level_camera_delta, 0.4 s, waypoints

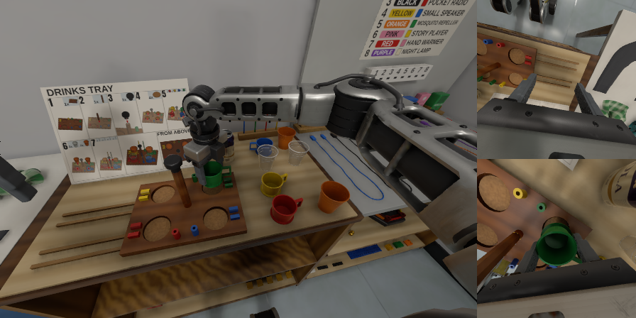R -79 357 346, 0 100 0, 56 0 83, 65. L -360 203 148, 0 100 0, -98 0 -22, 76. Base. Head -13 41. Camera 446, 0 66 75, 100 0 0

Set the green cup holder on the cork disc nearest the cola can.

R497509500500500501491 L500500500
